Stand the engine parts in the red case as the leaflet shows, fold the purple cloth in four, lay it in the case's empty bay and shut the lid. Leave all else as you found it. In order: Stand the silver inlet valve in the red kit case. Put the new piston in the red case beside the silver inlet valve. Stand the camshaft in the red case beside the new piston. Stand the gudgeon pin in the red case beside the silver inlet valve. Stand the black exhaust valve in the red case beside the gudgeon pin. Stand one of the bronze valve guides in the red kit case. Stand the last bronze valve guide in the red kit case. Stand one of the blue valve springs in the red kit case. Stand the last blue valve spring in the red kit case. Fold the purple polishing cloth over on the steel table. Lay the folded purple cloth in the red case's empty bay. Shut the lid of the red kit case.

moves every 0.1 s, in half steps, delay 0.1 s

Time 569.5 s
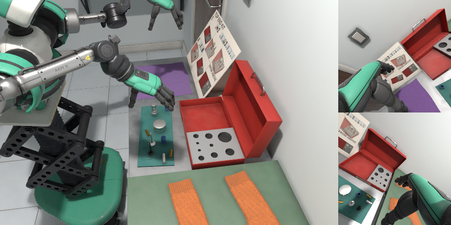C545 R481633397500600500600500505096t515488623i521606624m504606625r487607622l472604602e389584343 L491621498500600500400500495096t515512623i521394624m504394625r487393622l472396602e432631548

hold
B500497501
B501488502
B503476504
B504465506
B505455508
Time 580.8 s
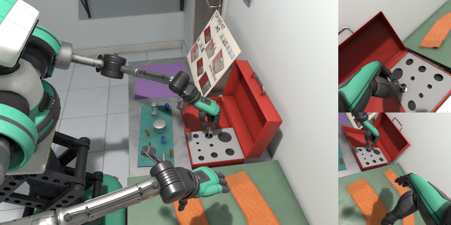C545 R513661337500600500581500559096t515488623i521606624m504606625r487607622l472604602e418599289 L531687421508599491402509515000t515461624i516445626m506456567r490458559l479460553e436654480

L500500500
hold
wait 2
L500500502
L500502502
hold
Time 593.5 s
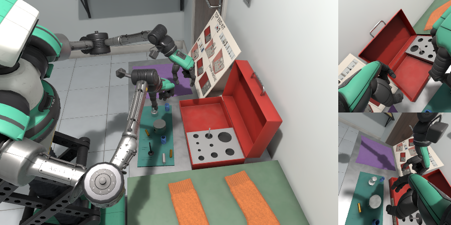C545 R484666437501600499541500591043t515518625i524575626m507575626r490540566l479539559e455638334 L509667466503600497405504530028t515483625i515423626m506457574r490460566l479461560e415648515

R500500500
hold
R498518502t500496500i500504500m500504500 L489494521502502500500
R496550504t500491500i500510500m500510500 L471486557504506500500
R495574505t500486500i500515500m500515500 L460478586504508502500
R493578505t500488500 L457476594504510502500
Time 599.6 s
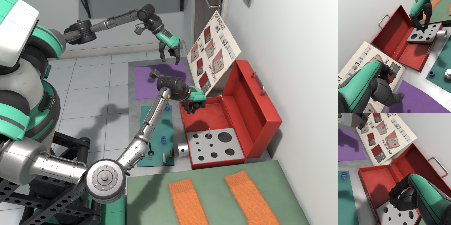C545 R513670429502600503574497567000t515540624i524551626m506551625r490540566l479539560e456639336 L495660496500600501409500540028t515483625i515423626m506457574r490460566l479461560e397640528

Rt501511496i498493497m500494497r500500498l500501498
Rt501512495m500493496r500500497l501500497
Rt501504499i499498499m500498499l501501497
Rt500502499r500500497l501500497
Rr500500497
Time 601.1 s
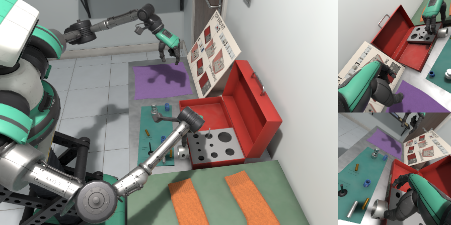C545 R506686410495600500506500600070t515504625i524589626m506589626r490541566l479540559e451646327 L495660496500600501409500540028t515483625i515423626m506457574r490460566l479461560e397640528

hold
R500500498
hold
hold
R500500500500500500500
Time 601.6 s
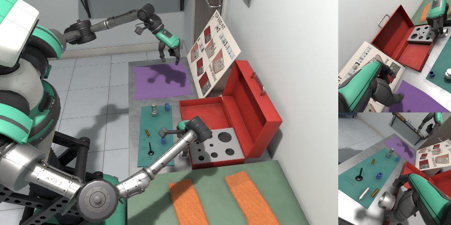C545 R505691405493600499487500599071t515504624i524590626m506590625r490541566l478540559e451647328 L495660496500600501409500540028t515483625i515423626m506457574r490460566l479461560e397640528

R500506500
R498524498500502500500
R498538498500504500500
R500538498
R500530500
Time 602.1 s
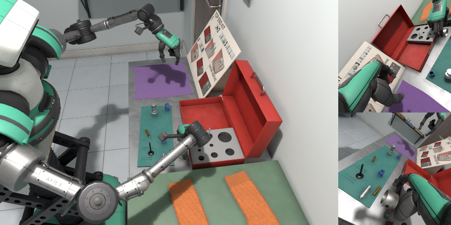C545 R505696405493600499489500599071t515504624i524590626m506590625r490541566l478540559e450649328 L495660496500600501409500540028t515483625i515423626m506457574r490460566l479461560e397640528

R500522500
R500514500
hold
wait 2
R498500500t500505500i500496500m500496500
R498502500t500506500m500495500
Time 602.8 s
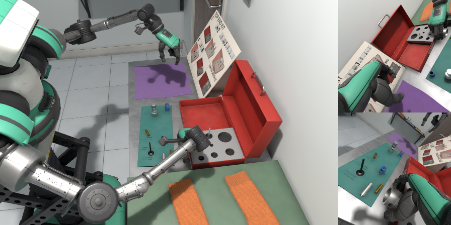C545 R505701405493600499489500599071t515504624i524590626m506590625r490541566l478540559e449651329 L495660496500600501409500540028t515483625i515423626m506457574r490460566l479461560e397640528

Ri500496500m500495500
Rt500505500i500495500m500495500
Rt500505500i500495500m500495500
Ri500495500m500495500
Rt500504500i500495500m500495500
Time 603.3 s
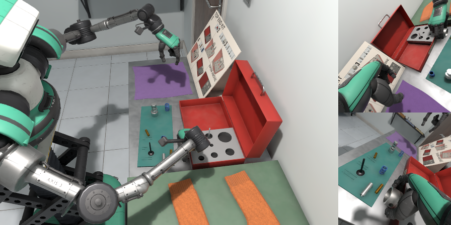C545 R505701405493600499489500599056t515511624i524583626m506583626r490541566l478540559e449651329 L495660496500600501409500540028t515483625i515423626m506457574r490460566l479461560e397640528

Rt500504500i500495500m500495500
Rt500504500i500495500m500495500
Rt499500500i500499500m500499500
Rt500510499i499496499m500496499r500500499l500500499
Rt501520497i499492499m500491498r500500497l500500497
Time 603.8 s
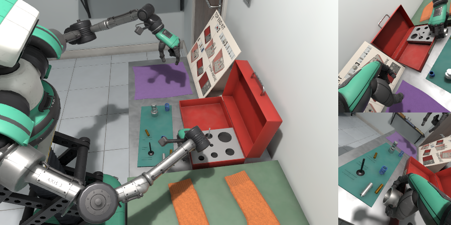C545 R505701405493600500489500599049t515513624i524578626m506578626r490541566l478540559e449651329 L495660496500600501409500540028t515483625i515423626m506457574r490460566l479461560e397640528

Rt502528494i499488498m500488496l501500497
Rt502526494r500500497
Rt502527494i499486498m499486496r500500497l501501498
Rl500500498
R498492500r500500497l500500498e502492496
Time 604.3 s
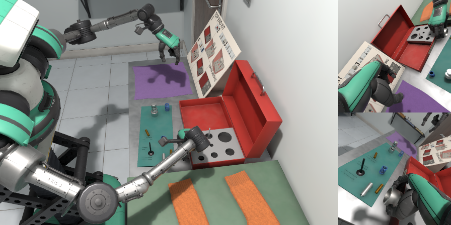C545 R505701405493600499489500599046t515516624i524577625m506577625r490541562l479540556e449651329 L495660496500600501409500540028t515483625i515423626m506457574r490460566l479461560e397640528

R498462500r500500497l500500498e505480491
R500430500
R498414500r500501497l500501498
R496412502500500498500
R491422511499502492500
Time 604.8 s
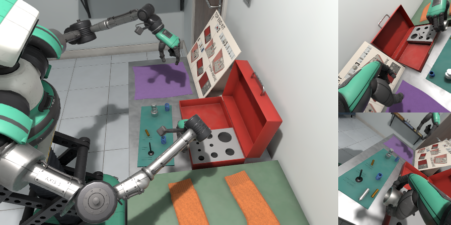C545 R504686405494600500489500599046t515516624i524577626m506577625r490541558l479541553e450646327 L495660496500600501409500540028t515483625i515423626m506457574r490460566l479461560e397640528

R484438518498502482500r499501499l500501499
R475466527498506464500
R464494534498508447500e478500451
R457512539499508441500
R457518543499508439500
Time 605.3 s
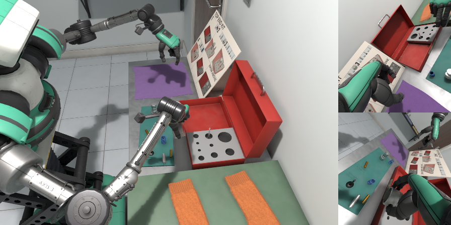C545 R499676412526597497494504600046t515516624i524576626m506577625r490542557l478542552e449642319 L495660496500600501409500540028t515483625i515423626m506457574r490460566l479461560e397640528

R456522545499508439500
R458522545499508439500
R460522546499508437500
R460526546499508437500
R462532546499508439500
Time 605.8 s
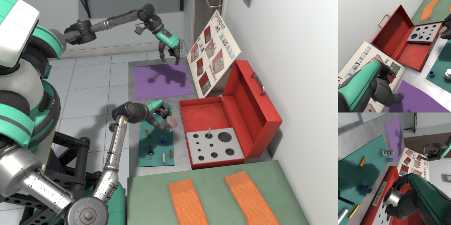C545 R490681424573568493505505600046t515516624i524576626m506577625r490542557l478542552e444651318 L495660496500600501409500540028t515483625i515423626m506457574r490460566l479461560e397640528

R464540546499508443500
R464554546498508449500
R464564546497506455500
R467564542499506462500
R474556535498504470500
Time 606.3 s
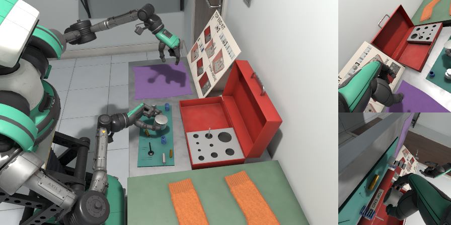C545 R481693436595528488513501599046t515516624i524576626m506577625r490542557l478542552e437670332 L495660496500600501409500540028t515483625i515423626m506457574r490460566l479461560e397640528

R484534520498502482500
hold
hold
hold
hold
